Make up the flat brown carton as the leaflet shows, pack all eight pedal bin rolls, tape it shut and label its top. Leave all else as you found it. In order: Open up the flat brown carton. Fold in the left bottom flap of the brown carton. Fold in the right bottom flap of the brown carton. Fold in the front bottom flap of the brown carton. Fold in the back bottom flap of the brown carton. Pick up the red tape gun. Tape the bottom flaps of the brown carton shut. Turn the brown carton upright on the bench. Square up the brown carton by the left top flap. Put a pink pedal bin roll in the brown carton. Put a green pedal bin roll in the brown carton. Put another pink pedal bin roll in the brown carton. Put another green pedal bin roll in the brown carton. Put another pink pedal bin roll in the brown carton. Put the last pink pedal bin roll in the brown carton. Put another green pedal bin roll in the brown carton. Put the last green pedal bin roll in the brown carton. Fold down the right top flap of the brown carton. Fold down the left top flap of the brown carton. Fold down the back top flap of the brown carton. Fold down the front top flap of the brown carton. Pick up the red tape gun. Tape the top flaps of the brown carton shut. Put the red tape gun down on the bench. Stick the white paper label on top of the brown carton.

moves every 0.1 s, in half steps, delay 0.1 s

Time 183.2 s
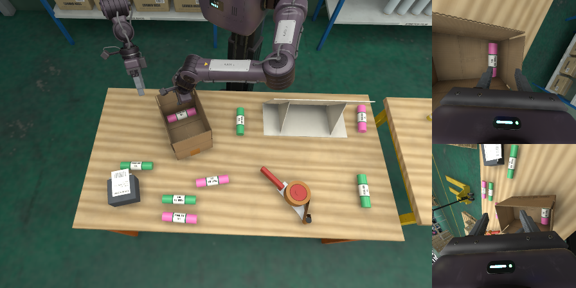C566 R427701396514582445479557579070e393639504 L455733410468592524469466589049e547650379

R511498500 L555480382479506496500
R540502506501492504500 L558494380479506496500
R572506513504482510500 L558500380477506494500
R602514517503474514500 L558500380477506494500
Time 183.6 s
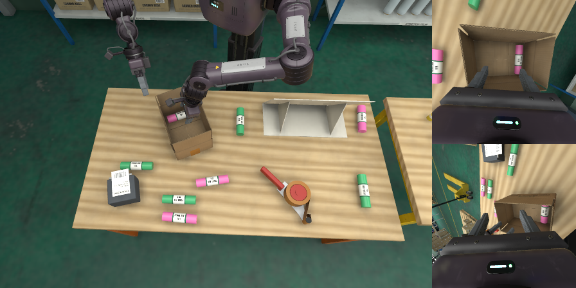C566 R432701396515583446474556579070e393638503 L467729384471595510473482594070e557642378

R620522518504468516500 L555498380477506494500e521476501
R626534518506464517500 L556500381477506494500
R625540517504464516500 L556506381477506494500
R623546521506464514500 L553528387479506493500
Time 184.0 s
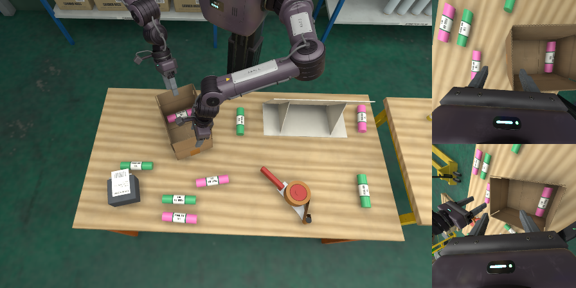C566 R458707400517587453449548571070e396637489 L479729357476597494477500597070e564637378

R622548522504464513500 L546554399477506492500
R622546519504464513500e558504402 L538582419477506492500
R619546519504464513500 L530596439479506493500
R617550521503462511500 L521592456482506493500
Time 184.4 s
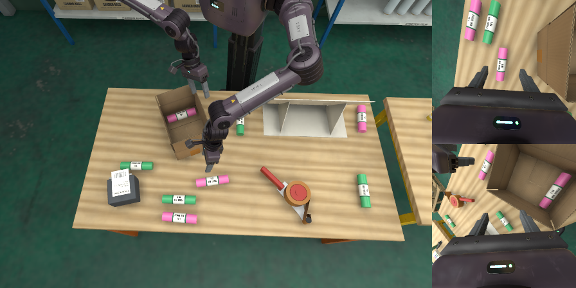C566 R485718404519590462426539555070e406639467 L488744335481596480482517597070e564641377

R616558522501462510500 L514572469484504496500
R608568519501462510500 L507538487492502497500
R596578520503462508500 L503510500496500499500
R583592518501462507500e576546457
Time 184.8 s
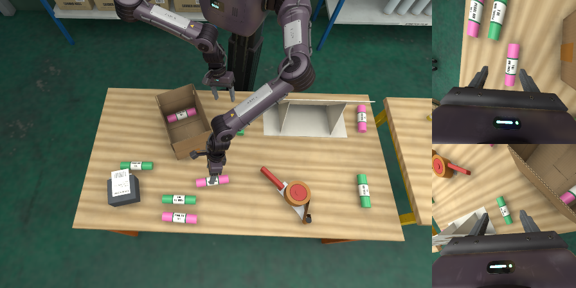C566 R511733407522593470410531531070e425644448 L492757329483595472486525596070e559649377

R571598517501464507500e572548467
R555588513501468504500e561544479
R538570510500474503500
R518538507
